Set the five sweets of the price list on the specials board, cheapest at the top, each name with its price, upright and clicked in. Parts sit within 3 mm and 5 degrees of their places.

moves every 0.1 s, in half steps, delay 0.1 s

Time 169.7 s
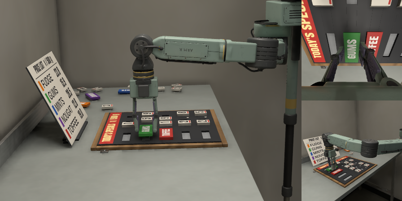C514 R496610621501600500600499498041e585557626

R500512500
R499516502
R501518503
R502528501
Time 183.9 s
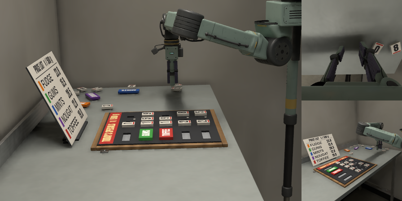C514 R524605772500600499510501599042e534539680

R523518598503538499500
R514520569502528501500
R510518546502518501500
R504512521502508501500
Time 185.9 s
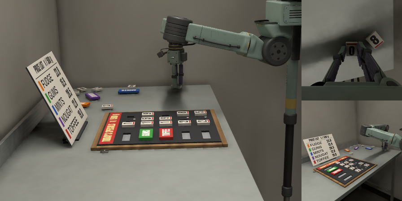C514 R528611792500600500539500592031e526545702

R493470446500538500500
R487474425500554500500
R486480410499564497500
R485486400498570499500
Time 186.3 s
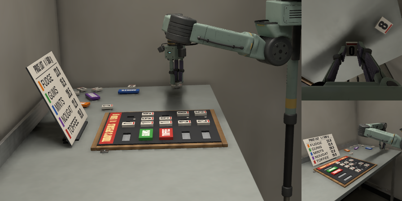C514 R526605779499600501565500576031e529544691

R486494398498572499500
R486498398498572499500
R486500396498574499500
R485500397498574499500e544540412
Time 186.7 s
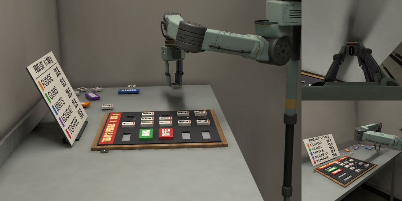C514 R524604757500600501595500532031e535548670

R484500399498572499500
R484500399498572499500
R485500397497574501500e563510426
R486500396499574502500e573494429
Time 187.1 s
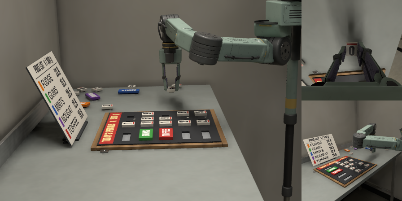C514 R520604735500600500598500480031e546556652

R486500398500574500500e573496437
R485502400498572499500e571494445
R485504397498574499500e569502451
R485504400498572499500e566510456
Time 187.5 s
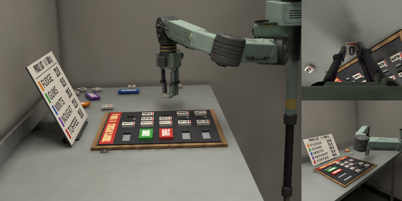C514 R517604713500600500574500432031e562555638

R485508397498574499500e571496459
R485510400499572502500e566496468
R487514406499570502500
R488518416498562499500
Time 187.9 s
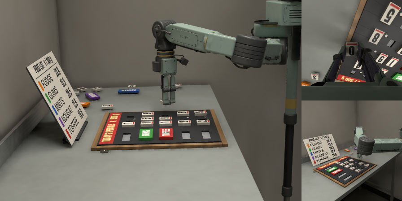C514 R514606692500600501529501404031e577556629

R490520436498548499500
R494520459500530500500
R497512482499516502500
R499504495
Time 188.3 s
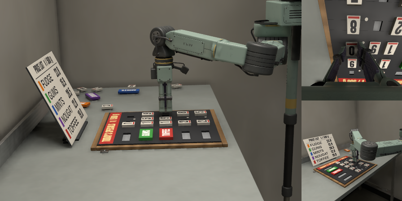C514 R513610679500600501499501400031e584561626

hold
hold
R502504501500498500500
R501510503500496500500
R499514502
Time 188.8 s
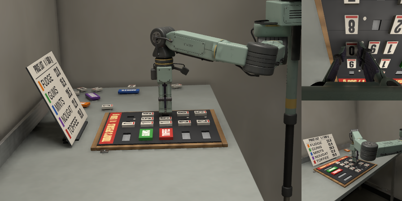C514 R513610679500600500498500400031e585562625

R500518500
R500524500
R500530500
R502532501
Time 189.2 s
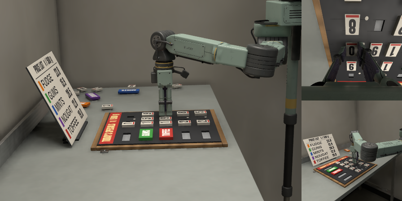C514 R513613679500600500499500400031e585563625

hold
R502516501
R502500501
R502496501
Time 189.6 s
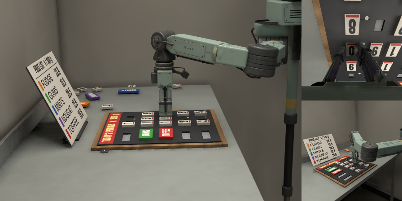C514 R513613679499600500499500400031e585563625

hold
hold
R502496501501500498510
R502498501501500498508
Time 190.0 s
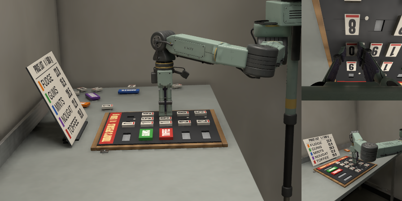C514 R513613679499600500499500400031e585563625

R502496501
R500496500
R498486499
R497476501500498500500
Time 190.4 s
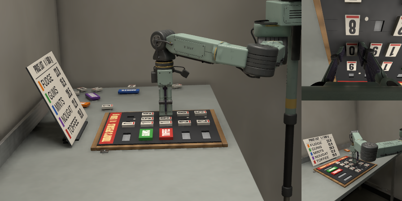C514 R513612679500600500499500400039e585563625

R489472510500490500500
R476476521500480500513
R456480534500464500500
R439482547500448500500
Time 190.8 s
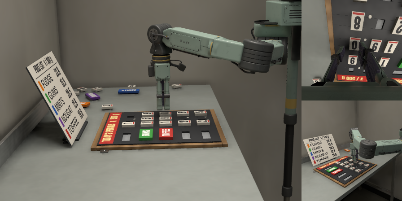C514 R509607682500600500510500400040e581559627

R425484558500438500500
R420488564500432500500
R420494564499432502500
R419498565499430502500
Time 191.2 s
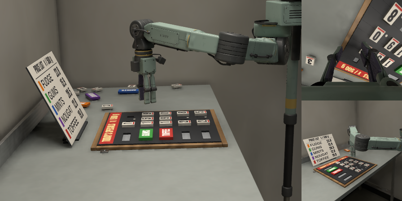C514 R493604694501600500554500416052e565554636

R419502565499430502500
R418506567499430502500
R420508564501432503500
R421510562501432503500
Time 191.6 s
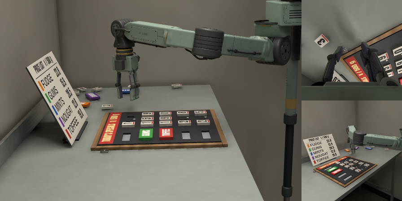C514 R476604709501600500588499453052e548551651

R422516560499434502500
R431520552499442502500
R448522539501456503500
R467520524501470503500
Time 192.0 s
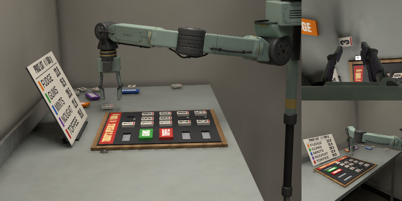C514 R460607721501600500600499497052e535552668

R484512511
R496506502499496502500
hold
hold
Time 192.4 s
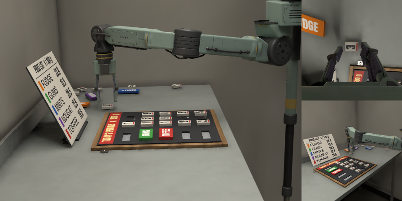C514 R457610723501600500600500506052e532553673

hold
hold
R498512499
R498524499
R498528499
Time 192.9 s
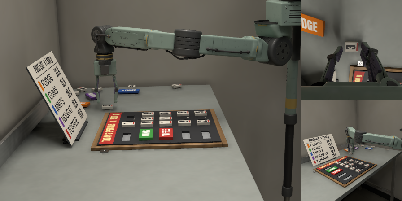C514 R457611723500600500600500506052e533554673

R500522500500500500480
R500512500
R500504500
R500502500
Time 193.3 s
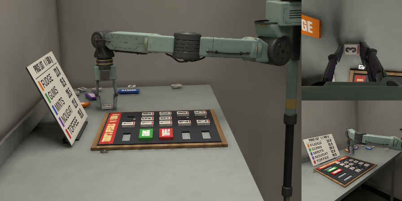C514 R457615723500600500600500506046e532556673

hold
hold
hold
hold
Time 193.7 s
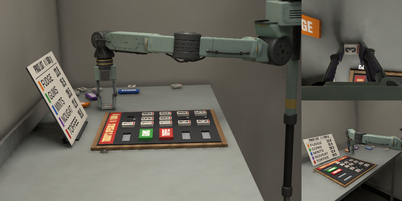C514 R457615723500600500600500506041e532556673

R500486500
R503470499
R512462491
R526466476
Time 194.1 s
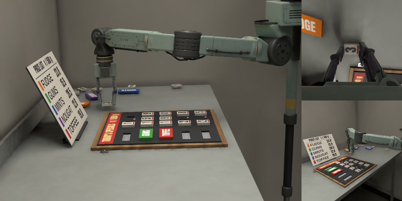C514 R458611723500600500600500506041e532555673

R546472458500502500500
R566474441
R579478431501502498500e563492412
R589484423501502498500
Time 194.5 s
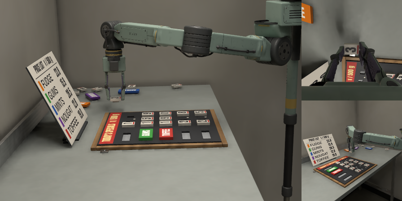C514 R469605713499600499600501505041e540550662

R591492422501504498500
R590498424
R590500424499504497500
R592500420
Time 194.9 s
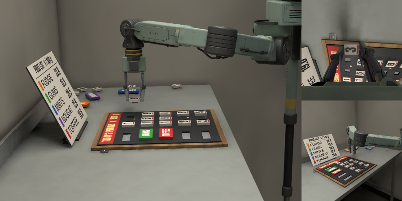C514 R488604696499600500600501503041e557549643

R591502422499504497500
R591506422
R590508421501504498500
R589512423
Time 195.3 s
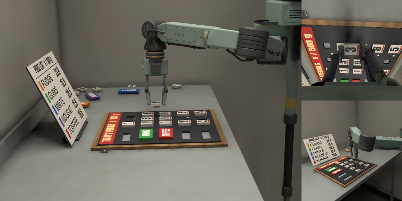C514 R507604680499600500600501501041e579550629

R584516427499502497500
R576518436499502497500
R558520451
R537520469501502498500
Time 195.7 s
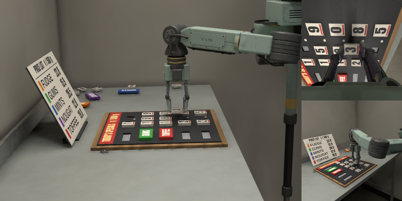C514 R524608665499600500600501499041e602554622

R518514485
hold
hold
hold
R499504497
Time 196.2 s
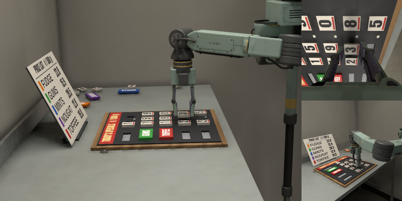C514 R528610663500600500600500498041e608556621

R499510497
R499516497
R500518500
R500524500
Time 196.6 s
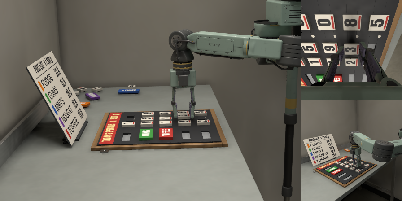C514 R528612662500600500600500498041e608557621

R500528500
R500532500
hold
R498516499
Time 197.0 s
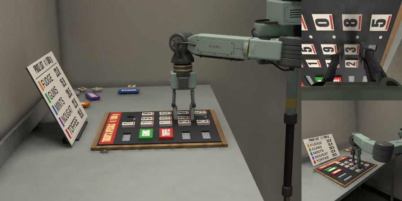C514 R528613662500600500600500498041e608557621

R498500499
R500496500
hold
hold
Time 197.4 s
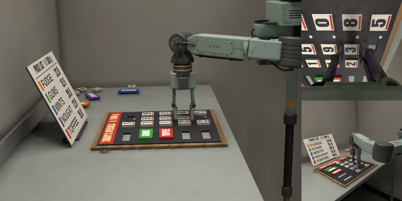C514 R528613662500600500600500498041e608557621

R498496499500502500510
R498498499500502500508
R498496499
R498494499
R498484499
R499472502500500500500
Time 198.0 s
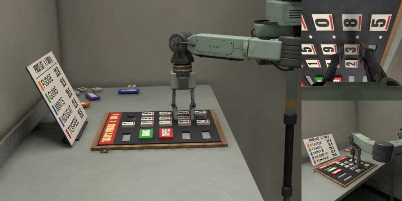C514 R528613662500600500600500498042e608557621

R495470516500496500500
R487476534500488500503
R475478562500478500500
R466482584500472500500
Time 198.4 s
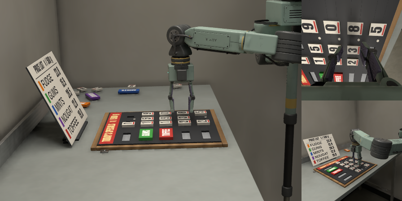C514 R526607667500600500600500504052e605553622

R458486605500466500500
R454490615500460500500
R453494617502460501500
R453498617502460501500
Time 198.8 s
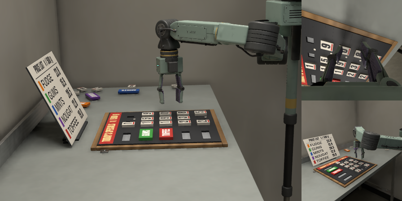C514 R516604689500600499595500530052e586546627

R451500616502460501500e396484561
R452500618502458501500
R452500618502458501500
R452500618502460501500
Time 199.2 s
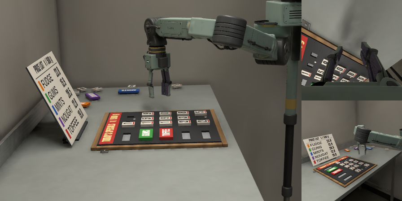C514 R506604714501600500582500557052e563542640

R452500618499460502500
R452500618501458503500
R454500615502460501500
R452500614502460501500
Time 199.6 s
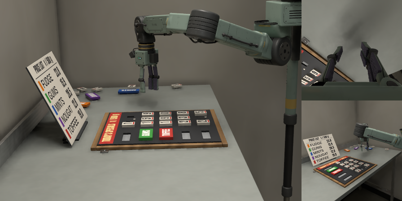C514 R496604739501600500562500579052e545538660

R451502616501460503500
R451504616501460503500
R452508614502460501500
R451512616502460501500
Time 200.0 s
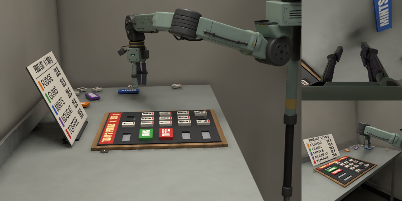C514 R486604764501600500536500593052e533539683

R455516606501462503500
R459518595501466503500
R469522570501476503500
R479522546501484503500
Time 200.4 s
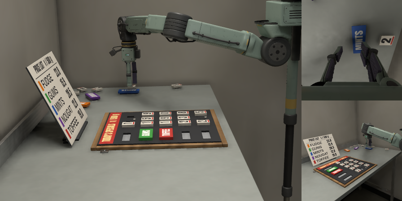C514 R477607786501600500511500599052e527543708

R489516519
R495506504
R498500499500500500500
hold
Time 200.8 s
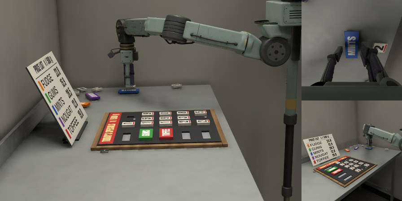C514 R475610790500600500506500600052e526546715

hold
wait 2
R498500499
hold
hold
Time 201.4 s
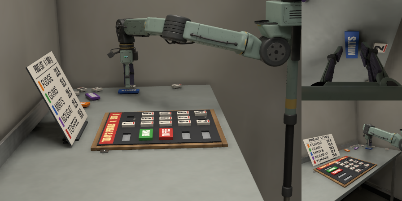C514 R475610790500600500506500600052e526546715

hold
R500514500
R500526500
R500528500
R500520500500500500481
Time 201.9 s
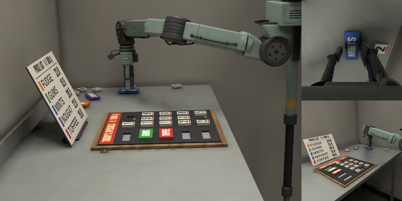C514 R475612790500600500506500600052e526547715

R500512500
R500506500
hold
hold
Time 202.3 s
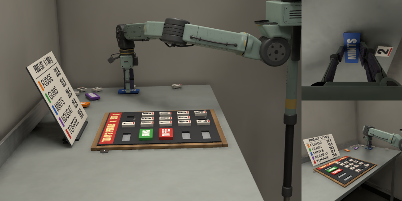C514 R475615790500600500506500600042e525548715

hold
hold
hold
hold
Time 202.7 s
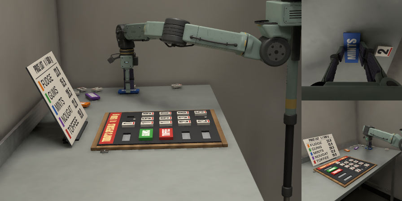C514 R475615790500600500506500600041e525548715

R502502501
hold
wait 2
R500486500
R501472498
